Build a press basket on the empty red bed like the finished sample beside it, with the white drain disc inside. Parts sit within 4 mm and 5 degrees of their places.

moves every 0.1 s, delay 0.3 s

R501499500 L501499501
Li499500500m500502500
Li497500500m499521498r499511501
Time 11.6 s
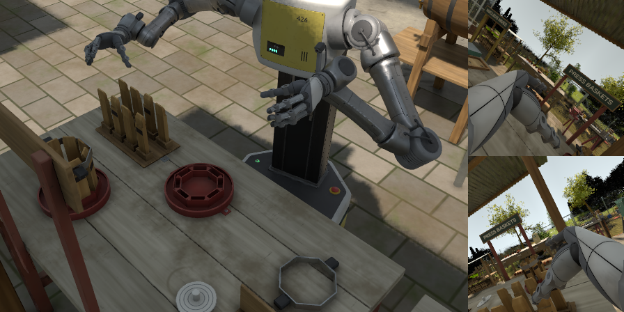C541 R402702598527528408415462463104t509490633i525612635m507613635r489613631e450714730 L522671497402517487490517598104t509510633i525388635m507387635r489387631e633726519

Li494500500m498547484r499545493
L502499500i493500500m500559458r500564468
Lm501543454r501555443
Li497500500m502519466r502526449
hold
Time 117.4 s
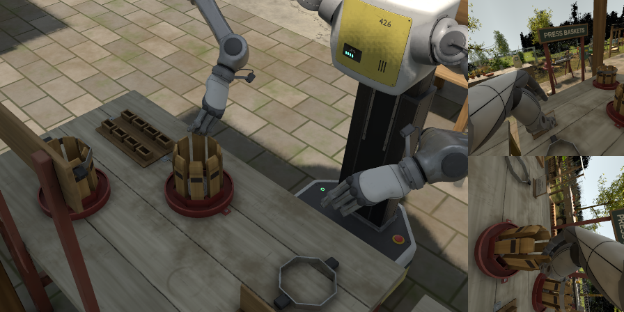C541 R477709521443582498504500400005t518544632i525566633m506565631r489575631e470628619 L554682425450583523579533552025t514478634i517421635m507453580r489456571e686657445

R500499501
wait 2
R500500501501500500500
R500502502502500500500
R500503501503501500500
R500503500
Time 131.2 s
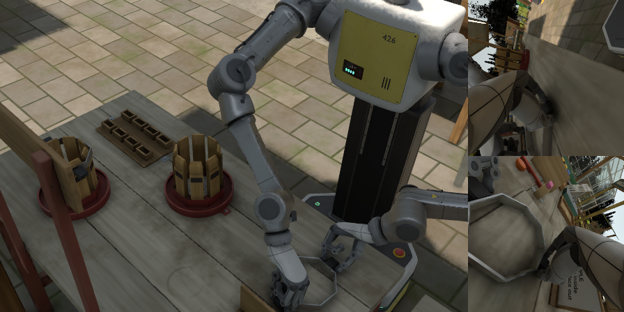C541 R530754412472593477564500423014t515530635i516574636m507547580r489543572e499665515 L564754441458584466564500423017t515472634i516425636m507453580r489456571e685691434

Rt503528491i505474490 Lt500495499i501506499
Rt503530489i505472489m500500496r500500497 L500500501t501484495i502515495m500500497r500500498
Rt503529489i505471488m500500497r500500497 Lt502474491i504525491r500500497
Rt503528490m500500497r500500497 Lt503472490i505527489m500500496r500500497
Rt503528490m500500497r500500497 Lt502476492i504525491m500500497r500500497
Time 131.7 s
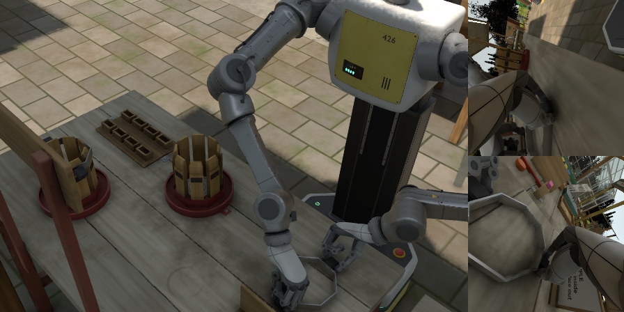C541 R530754412472593477564500423010t516532634i517571636m507547578r489543569e499665515 L564754441458584466564500423013t515471635i516429636m507453580r489456571e685691434

Rt503528489i497471488m500500497r500501497 Lt502474490i505527489m500500497r500500497
Rt504528489m500500497r500501497 Lt502474490m500500497r500500497
Lt502474490m500500497r500499497
R501502504i495471488m500500497r500501497 L500498501t502475491m500500497r500499497
R500494505 L499491502t502475491m500500497r500499497
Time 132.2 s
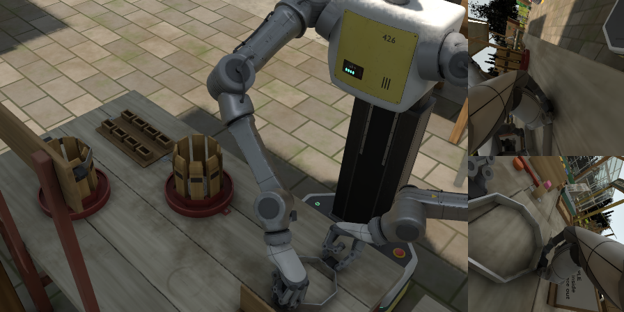C541 R529753411472593476563499422009t516533634i526570636m507547573r489544565e499665515 L564754441458584466564500423010t516468634i516430635m507453575r489456566e684691434

R498484507501499500500t507528489m500501497r500501498 L498481502t502475491m500500497r500499497
R490470513501503500500t507528489i496470487r500501499 L494468504499505500500t502475491i504528489m500500497
R482462522501509501500t508528489m500501498e478471515 L490460506500511500500t502475491m500499498r500499498
R474459530501513501500t508528489r500501499 L485458509500515500500t502474491m500499498r500499499
R468460534500516500500t509530489i502474490 L481460513500517500500t503474491m500498499
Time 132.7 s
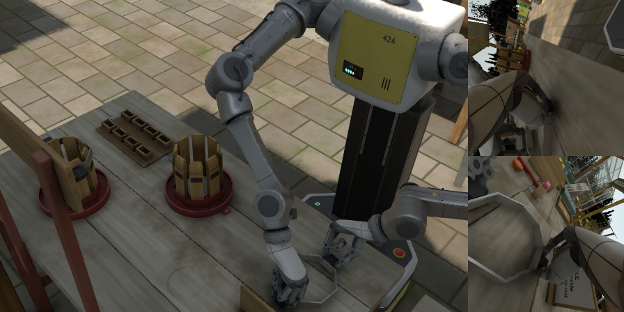C541 R529750412473593477562499422009t516533634i525570636m507547569r489545561e497663516 L564751441458584466564500423010t516468634i517430635m507453571r489455562e685689434

R465463538500518500500t509531489i503476491 L478463514500518500500t503474491m500499499
R464466540501519500500t510531489e473477534 L476466515500519499500t503474491
R464468542501519500500t510531488e476476535 L473469516500519499500t503474491
R463470544501519500500t510531488e478478537 L472471516500519500500t503474491
R463473546501520500500t510531488e481480537 L470473518501520500500t504474491
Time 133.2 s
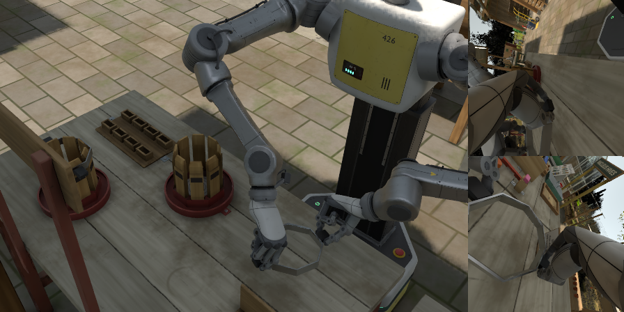C541 R515730428467593484542499409011t515531634i516569635m507548567r489547560e481651531 L555731445451584477542500409011t516468634i520430636m507451568r489454560e674671424

R464475548500520500500t510531488e484480537 L468475519500520499500
R465477548500520500500t510531488 L467477519500519499500
R465478549501521500500t510531488 L466479520500519500500
R467480551501521500500t510531488 L464481520500520500500
R468482551501520501500t510531488e492485539 L463483521500520500500
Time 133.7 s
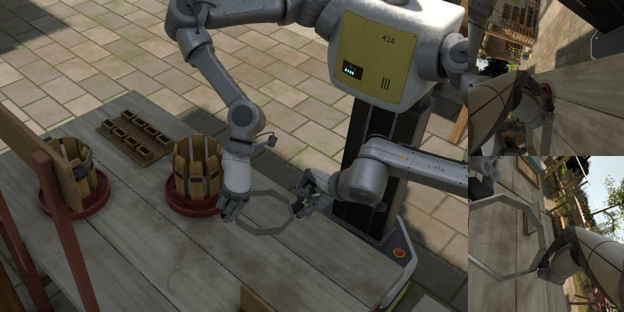C541 R495716451465593496508499400011t515531634i516569635m507548567r489547560e469640552 L540716454446584496507500400011t516468634i520430636m507451568r489454560e651667418

R469485552501520501500t510531488e495486537 L463485523500519500500
R470487552501520500500t510531488e497488537 L462488524500519500500
R472490553501520500500t510531488e498491538 L462491525500519500500
R474493554501520500500t510531488e499494539 L462494527499519500500
R477497554501520500500t510531488e500498538 L463498529499518500500t506474491
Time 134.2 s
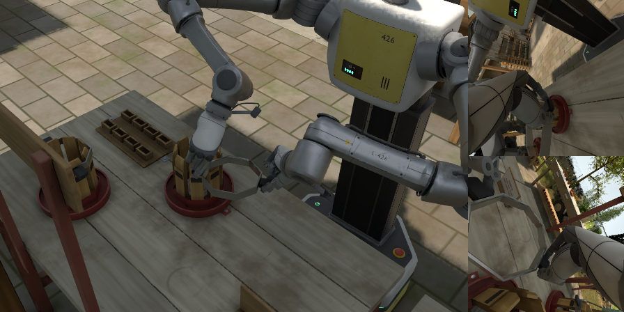C541 R477706479466593509472499404011t515531634i516569635m507548567r489547560e463632575 L520706465448584516472500404011t516468634i520430636m507451568r489454560e621666421

R479501553501519501500t510531488e502499534 L466502529499517500500t507474491
R485505546501516501500t510531488e502500529 L472506527499515500500t507474491
R490508539501513500500t510531488 L479509524499512500500t507474491
R494508529501509500500t510531488 L487510518499508501500t507474491
R497507520501506501500t510531488 L493508513500505501500t508474491
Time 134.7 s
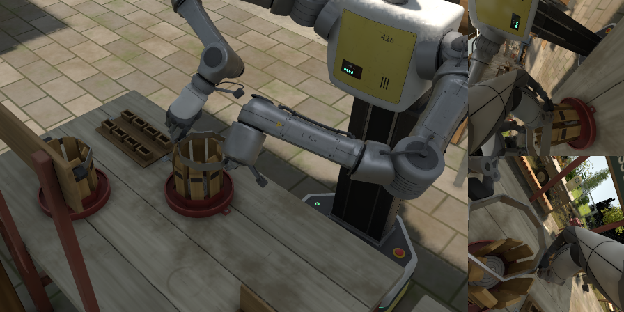C541 R464704507471594520441499419011t515531634i516569635m507548567r489547560e463629598 L499704481457584533441501419011t516468634i520430636m507451568r489454560e589664435

R499504510501504501500t510531488 L498505506t508474491
Rt510531488 Lt508474491
Rt510531488 L502501499499500500500t508474491
Rt510531488 Lt509474491
R501499500t510531488 L502499499t509474491
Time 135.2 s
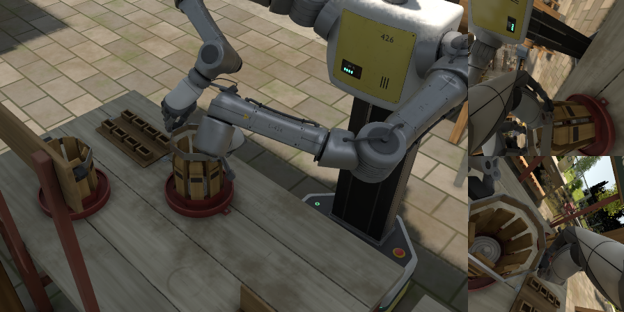C541 R460709522474593525430500428011t515531634i516569635m507548567r489547560e464631608 L492708490461584539430501429011t516468634i520430636m507451568r489454560e577665445

R501500499501500499500t510531488 L503500498501500499500t509474491
R501501498502500498500t510531488 L503502497502500498500t509474491
R500502497503500497500t510531488 L503503497503500497500t510474491
R500502497503500497500t510531488 L502503497503500497500t510474491
R500503498t510531488 L502503499t510474491
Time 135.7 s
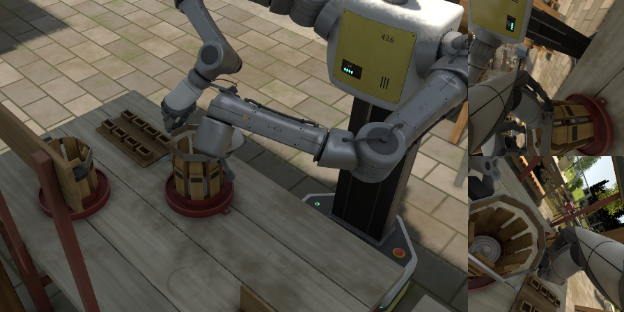C541 R460709522475593525430501428011t515531634i516569635m507548567r489547560e464631607 L491709490462584539430501428011t516468634i520430636m507451568r489454560e576665446

R501504500t510531488 L503504500500500499500t510474491
R501504501t510531488 L503504500t510474490
R501504500t510531488 L503504500t511474490
R501504500t510531488 L503504500t511474490
R501504500t510531488 L503505499t511474491
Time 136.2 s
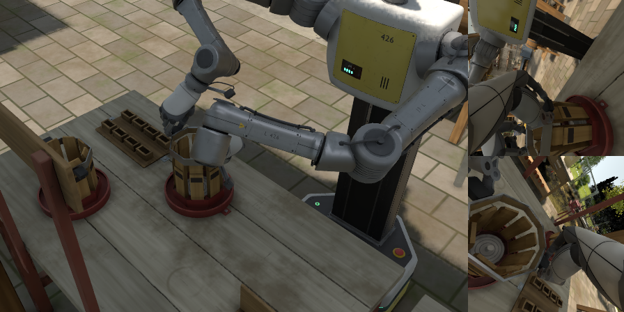C541 R460711521478593529431506428011t515531634i516569635m507548567r489547560e463631605 L492711489465584542431507428011t516468634i520430636m507451568r489454560e575667447

R501504500t510531488 L502505499t511474491
R501504501t510531488 L502504500t512474491
R501504501t510531488 L503504500t512474490
R501504500t510531488 L503504500t512474490
R501504500t510531488 L503504500t512474490
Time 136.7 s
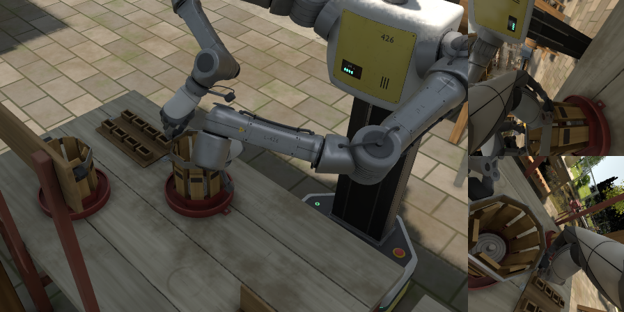C541 R460714520478593529431506428011t515531634i516569635m507548567r489547560e463633604 L492714489465584541431507428011t516467634i520430636m507451568r489454560e575669448

R501504500t510531488 L502504500t513474490e498499503
R501504500t510531488 L502504500t513474490
R501504500t510531488 L502504499t513474490
R501504500t510531488 L503504500t513474490
R501503500t510531488e500500493 L503504500t513474490
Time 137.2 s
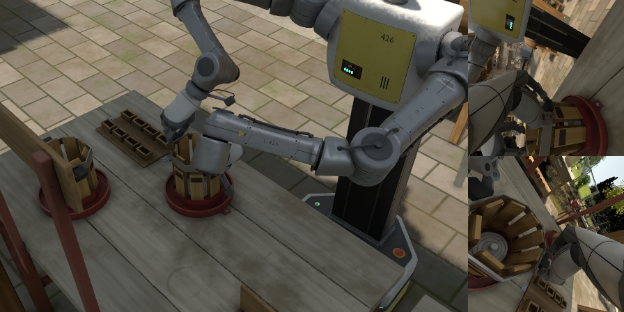C541 R460717521478593529431506428011t515531634i516569635m507548567r489547560e462634604 L492717489465584541431507428011t516467633i520430636m507451568r489454560e575670448

R501501501t510531488 Lt513474490
R501500501t510531488 Lt513474490
Rt510531488 Lt513474490
Rt510531488 Lt513474490
Rt508524492i503482494 Lt510480493i500523491
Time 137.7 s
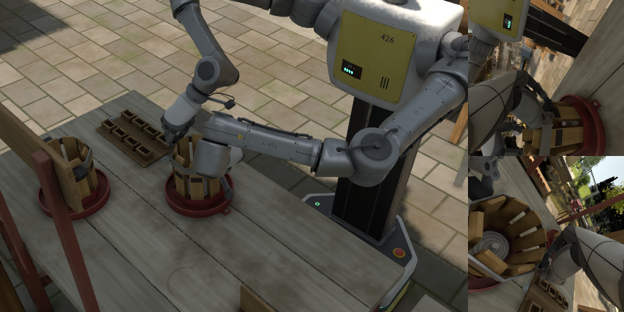C541 R460719520478593528431506428011t515531634i516569635m507548567r489547560e462635603 L492719489465584542431507428011t516467633i520430636m507451568r489454560e575671448

R501499500t503508498i501494498 Lt504493499i500508498
Rt500499500i500501500 L502499500t500501500i501500500
R501498500 Li502499500
Rt500499500 L502498500i501499500
Ri500501500 Lt500500499i501499500
R502495501t500498500i500503500 L502495500t500502500i501498500
R500485503t499493499i500507500m500499504r500499503 L504485499t499508500i500493500m500501504r500501503
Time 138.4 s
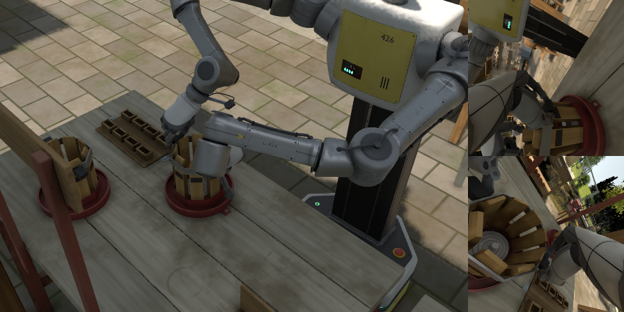C541 R460719521478593529431506428014t515529634i516571635m507548567r489547560e462635603 L492719489465584541431506428014t515470634i520428636m507451568r489454560e575671448

R497473506501501500500t499490499i500510500m500499506r500499505 L507473496t498512501i498490500m500502507r500501506
R491464515503504502500t499490499i500511500m500500508r500499506 L516465489499501498500t498512501i497488500m500502508r500501507e508481488
R484462524505506505500t499491500i500511500m500500507r500499506 L526461483499503496500t498510500i497490499m500501508r500501506e509478485
R479468530507507506500t499494500m500500506r500499505 L533466478499504494500i498494500r500501505e515480483
R477476532507508505500r500498505 L535475476499504494500m500499504r500501504e517485483
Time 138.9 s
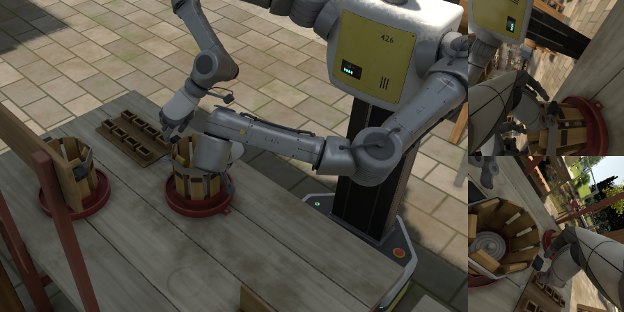C541 R459714522478593529430506428023t514523634i516577635m507547571r489546562e463632606 L493714488465584541431506428023t514476634i520421636m507452571r489455563e577669446

R479482529505507504500m500500503 L530482478499503495500
R484486523504504503500 L523486483499502496500
R491491513 L514492491
R498497504501501501500 L506497497500501499500
hold
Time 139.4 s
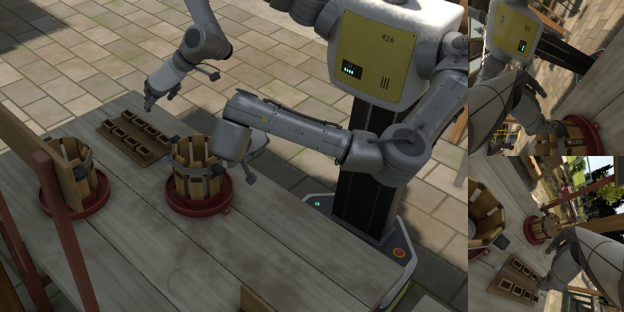C541 R448699537475588541422507438038t513514634i516588635m507547579r489543571e468624617 L508698477474588541428510432038t513486634i517411636m507453580r489456571e586659436

hold
hold
hold
R503498500 L503499501
R503498499 L503499500
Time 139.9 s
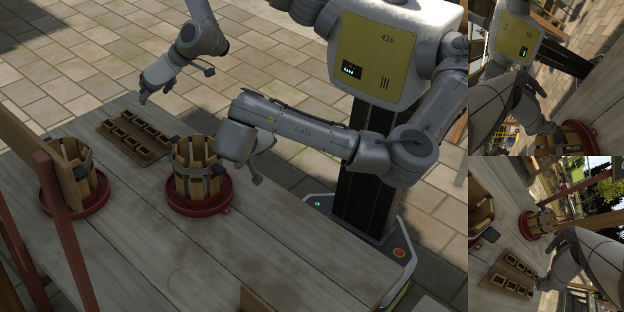C541 R445697540475587543420507440038t513513634i516588635m507547580r489543571e469624620 L512697475477588541427512433038t513486634i517411636m507453580r489456571e588658435

R502498498
hold
hold
hold
hold
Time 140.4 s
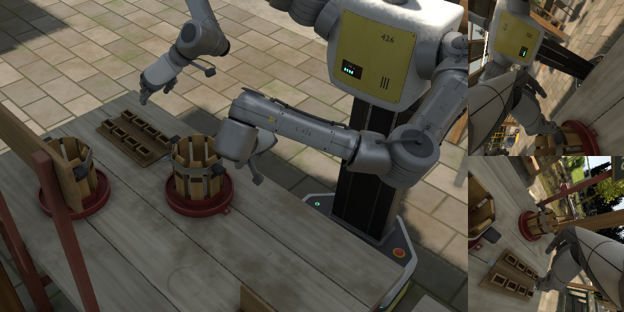C541 R445697540475587543420507440038t513513634i516588635m507547580r489543571e468624619 L512696475477588541427512433038t513486634i517411636m507453580r489456571e588658435

hold
L502499500
hold
hold
hold
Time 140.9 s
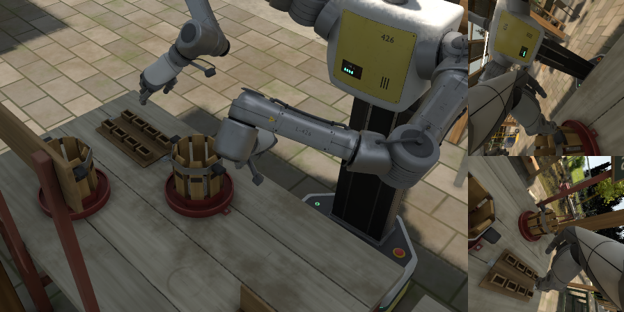C541 R445696540475587543420507440038t513513634i516588635m507547580r489543571e468624619 L512696475477588541427512433038t513486634i517411636m507453580r489456571e588658435

hold
hold
hold
hold
hold
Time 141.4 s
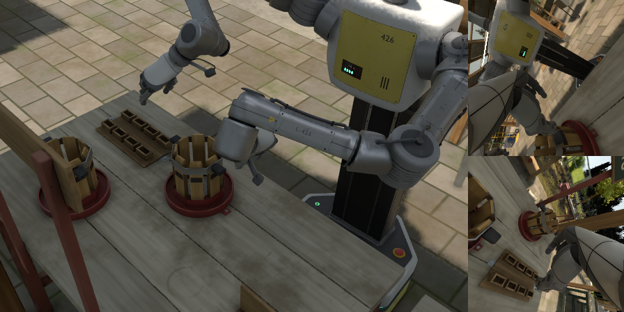C541 R445696540475587543420507440038t513513634i516588635m507547580r489543571e468624619 L512696475477588541427512433038t513486634i517411636m507453580r489456571e588658435

done
